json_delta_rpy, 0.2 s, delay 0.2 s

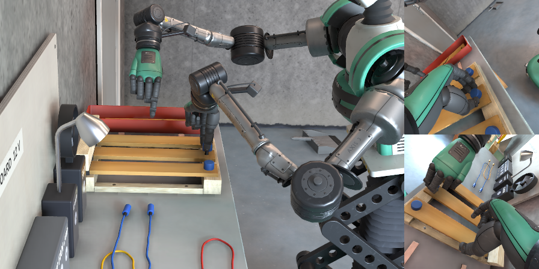R 581 -20 929, 0 -1 -100, -6 100 -1, 40, tips 15 9 124, 15 85 126, 6 43 74, -10 40 66, -22 39 60. L 446 63 875, 1 -1 -100, -6 100 -1, 14, tips 15 -33 124, 23 -63 125, 7 -61 125, -10 -43 56, -22 -42 51. Base. Camera 473 1411 1464, -1 -92 -39, -100 -1 5

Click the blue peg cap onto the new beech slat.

{"left": {"position": {"x": 0.6, "y": 0.1, "z": -4.7}, "grip": 0.01}}
